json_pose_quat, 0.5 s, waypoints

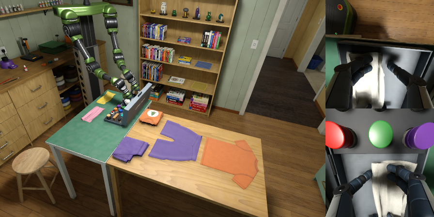R 710 -161 824, -1 -1 -100, -92 -39 1, 31, tips 0 -25 145, 12 24 146, -12 23 146. L 652 -4 824, -1 0 -100, 95 31 -1, 32, tips 0 25 145, 12 -24 146, -12 -24 147. Base. Camera 1856 -1167 1895, -48 66 -58, 78 62 6
{"right": {"position": [0.710, -0.161, 0.824], "rotation": [0.005, 0.835, -0.550, -0.002], "gripper": 0.031, "thumb": [0.000, -0.025, 0.145], "index": [0.012, 0.024, 0.146], "middle": [-0.012, 0.023, 0.146]}, "left": {"position": [0.652, -0.004, 0.824], "rotation": [0.003, -0.587, -0.810, 0.005], "gripper": 0.032, "thumb": [0.000, 0.025, 0.145], "index": [0.012, -0.024, 0.146], "middle": [-0.012, -0.024, 0.147]}, "base": [0.000, 0.000, 0.000]}

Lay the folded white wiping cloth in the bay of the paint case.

{"right": {"position": [0.706, -0.162, 0.824], "gripper": 0.032}, "left": {"position": [0.647, -0.005, 0.824], "thumb": [0.000, 0.026, 0.145], "index": [0.012, -0.025, 0.147]}}
